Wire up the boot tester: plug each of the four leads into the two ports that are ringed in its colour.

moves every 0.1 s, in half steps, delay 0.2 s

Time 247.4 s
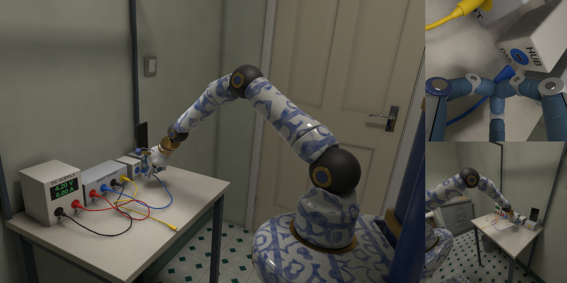C519 R443629521450580532512470594001t500491633i505503631m492506634e526527464

R489502501
R490502503501498502500
R490502503501498502500
R492502506
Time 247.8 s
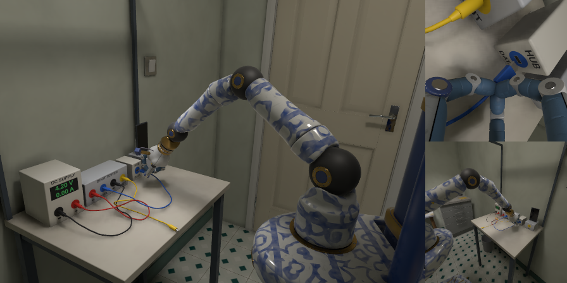C519 R442629521449580531512470595001t500491633i505503631m492506634e526529465

R495504507
R496504505
R495500503
R493498504
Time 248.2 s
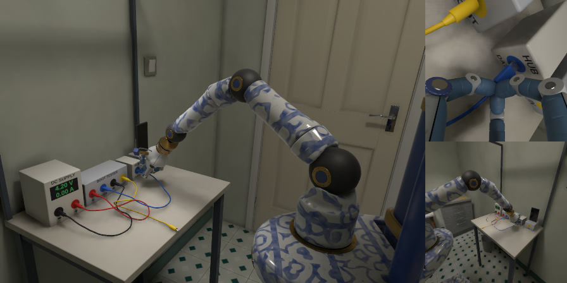C519 R440630522448580531511470595000t500491633i505503631m492506634e526531466

R492498502t500507495i494497496m509493493
R492498502t500508495i493496495m510493492
Rt500509494m511493491
Ri492495494m511492491
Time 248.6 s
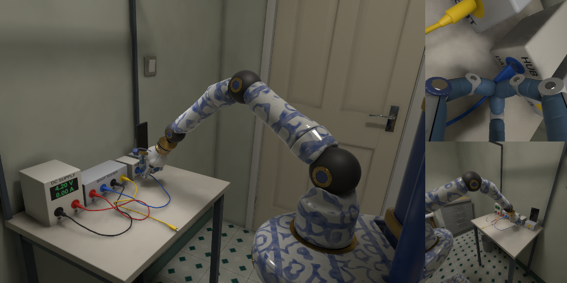C519 R440630523448580531511470595001t500491633i505503631m492506634e526532466

hold
Rt500510493i490494493m513491489
R490498503t500513490i487492489m517489485
R485498505t500514490i486492488m517489484
R479500508t500514489
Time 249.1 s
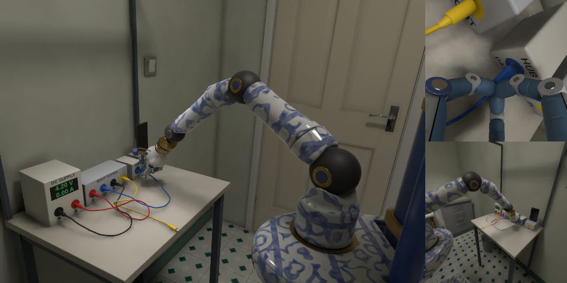C519 R439630523449580531511470595000t500491633i505503631m492506634e525532466

R479500508
R483498506
Rm518489484
R488500504
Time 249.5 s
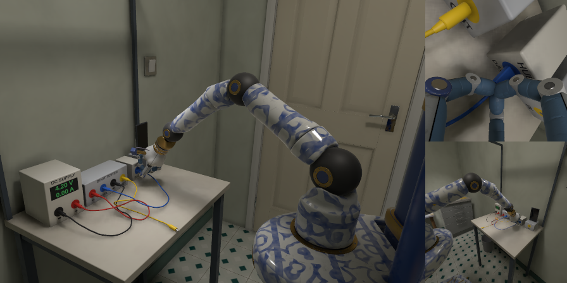C519 R438630523449580531511470595000t500491633i505503631m492506634e525533466

R494500501
R499500498
R505500497
hold
Rt500513490i488492489m516489485
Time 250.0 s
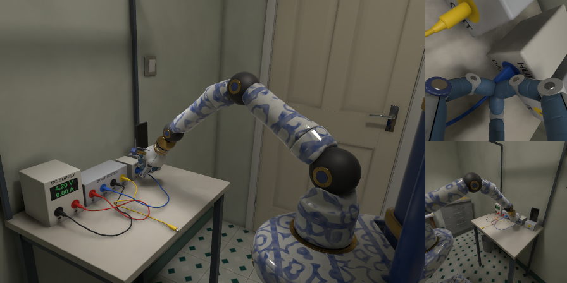C519 R438630523448580531511470595000t500491633i505503631m492506634e525532466

Ri487492488m517489484
Rt500514489i486491487m518488483
R504500498
R505500497t500508492i492495492m512491488
R509500495t500498497i502501498m501498495
R511498495t500491499i510505501m493502498
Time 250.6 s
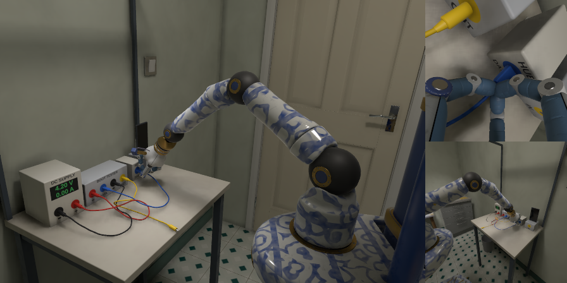C519 R438630523448579531511470595000t500492633i505503631m492506634e525532466

R511494495t500489501i510506502m491504500
R508490494m492504502
R510484493t500497500
R513472486
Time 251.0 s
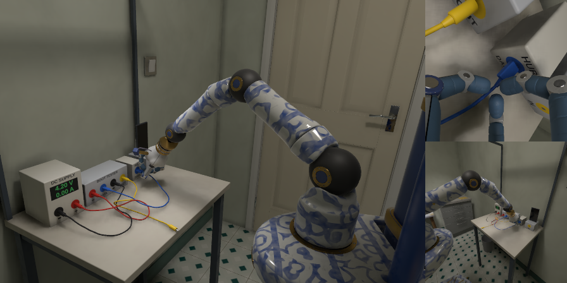C519 R441629522448580531511470595019t500482633i514508632m486509632e526530466

R518460478496504502500t500501500
R523456457487518514500
R526456437473534527500
R525466429462548535500
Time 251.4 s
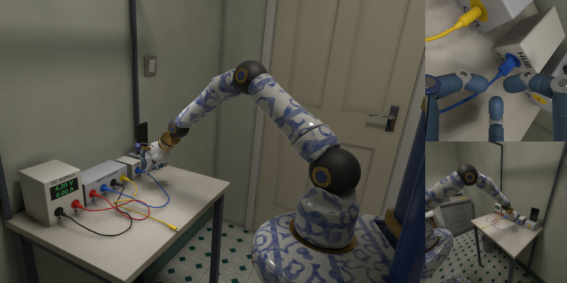C519 R444622516446578531518474595021t500482633i516509632m484509633e530521462

R521480431457560540500
R517490433457568540500e501464457
R519494436461572538500
R518496439465576533500
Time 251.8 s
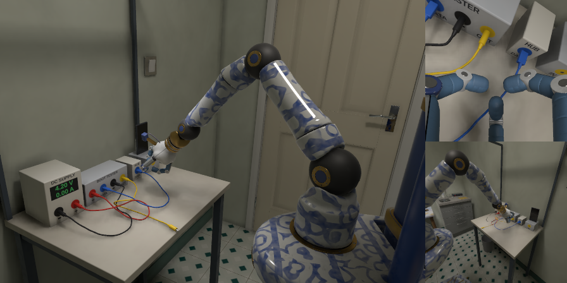C519 R449616501439571535559512580020t500482633i516509633m484509633e535511455

R519498441470580529500
R517500442476580523500
R517502444482580518500
R514500448484578513500e457504421
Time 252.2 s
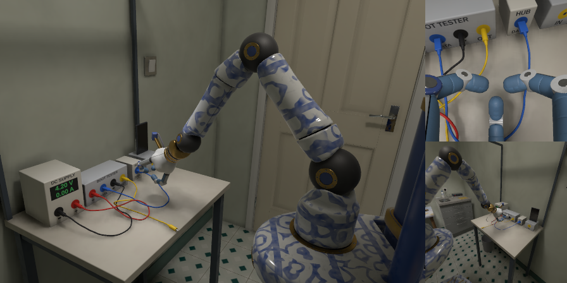C519 R453615489448567553585543530020t500482633i516509633m484509633e528506439

R512500449485576510500e466510446
R510502454485572505500
R508502458481570503500
R505502462479566502500
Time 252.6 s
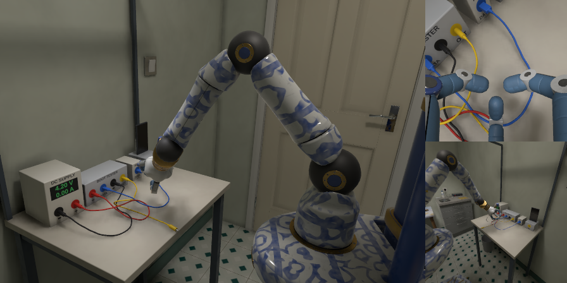C519 R457615480476570567583551476020t500482633i516509633m484509633e521507426

R504502464479564502500
R503502467476560501500
R501502470473556500500
R501502475472552498500
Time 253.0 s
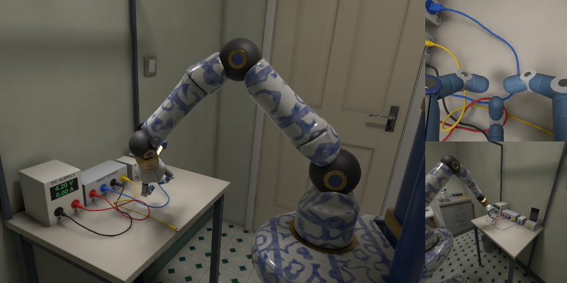C519 R460616472506580560559545433020t500482633i516509633m484509633e516511428

R502502477471550497500
R502502477470546498500
R503502479470542498500
R503504480469540496500e495534552
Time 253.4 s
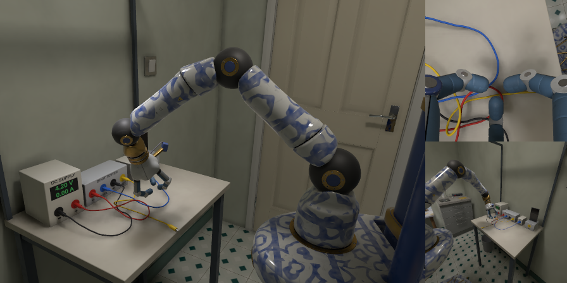C519 R461616465525590536529528409020t500482633i516509633m484509633e513517434

R502506481466538495500e500542565
R503508480466534495500e501546569
R505508479467532492500e505550567
R507512478466530490500e506554564
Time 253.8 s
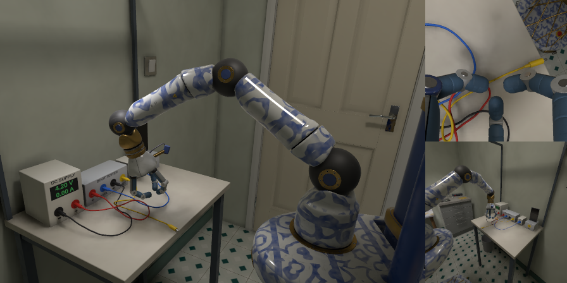C519 R462618459534594505502505400020t500482633i516509633m484509633e513525445

R507516478466528490500e508558561
R511520477469522491500e509556554
R512522480473518491500e509552545
R514526484479512490500e507550537
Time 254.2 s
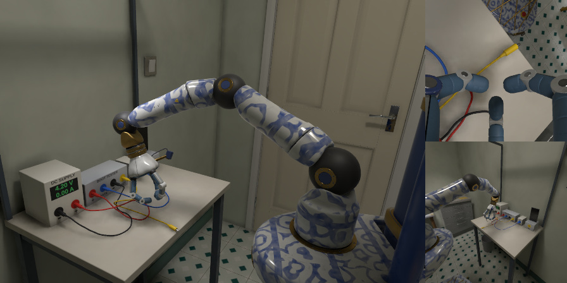C519 R464621453539589476482482403020t500482633i516509633m484509633e515536458

R516526487485508492500e506542530
R512516494491504496500
hold
R500500500
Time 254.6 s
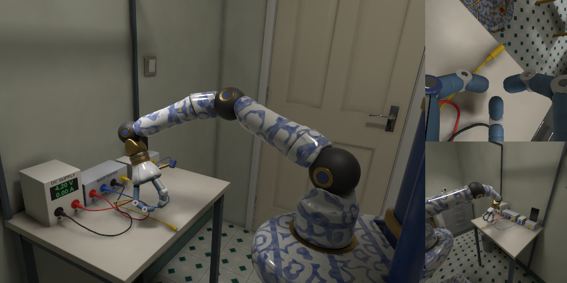C519 R467626450541583463474472408020t500482633i516509633m484509633e516544464

hold
R502502499
R518512495e513502516
R532526493e527508531
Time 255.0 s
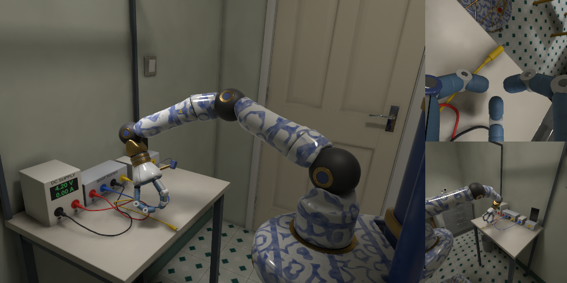C519 R467626450542583463474472408020t500482633i516509633m484509633e516544464

R538536492499502498500e530518536
R536542491499504498500e525522532
R524538494e514518520
R513532498
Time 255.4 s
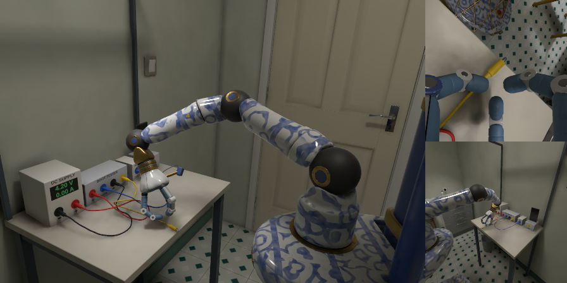C519 R474633448542583462473472408020t500482633i516509633m484509633e522547471

R504522500
R502514499
hold
hold
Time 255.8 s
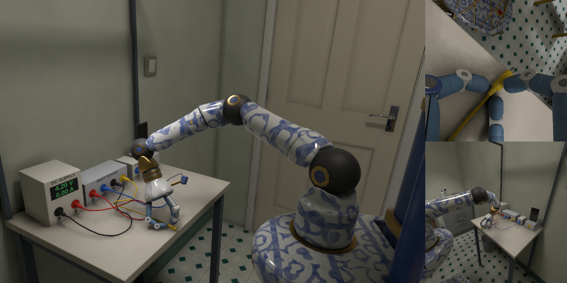C519 R476638448542583462472472408020t500482632i516509633m484509633e522550472

R501504497500500500500t500505500i496498500m505497500
R500504496
Ri496498500
R501504497t500504500i496497500m505497500
Rt500504500i496497500m505497500
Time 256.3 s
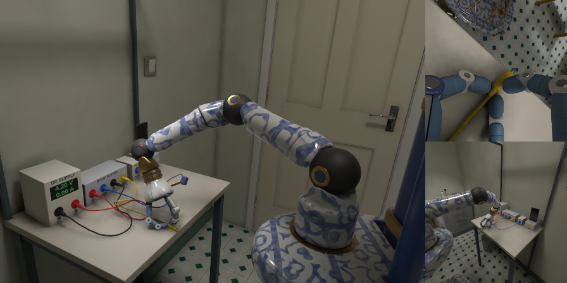C519 R476638447541583463472472408012t500486632i513507633m488507633e522549472

Rt500504501i500499500m505497500
Rt500500499i499500500m502499499
Rt500503497i494497496m506496495
Rt500504497i493496496m506496495
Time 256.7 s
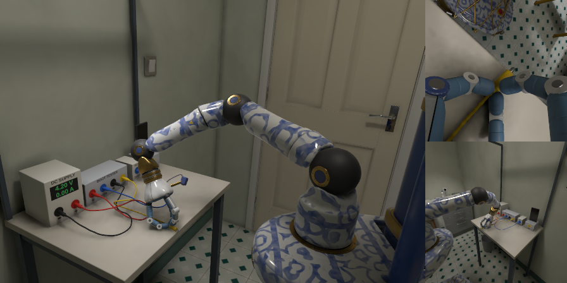C519 R476638447541583462472472408008t500489633i512507633m491506634e522550472

hold
Ri496498499
R502496499
R505482504500498500500i498499500m506495495
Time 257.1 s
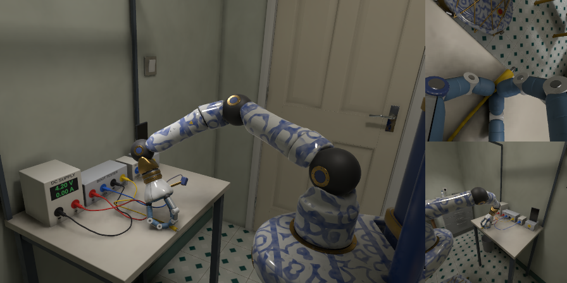C519 R476639447541583462472472408004t500490632i507504629m492506633e522550472

R507468514500492500500t500505497i497499499m507495495
R515460539499476498500i497498499m507494494
R522462565499460498500
R530474581499442498500t500506496i496498498m508494493
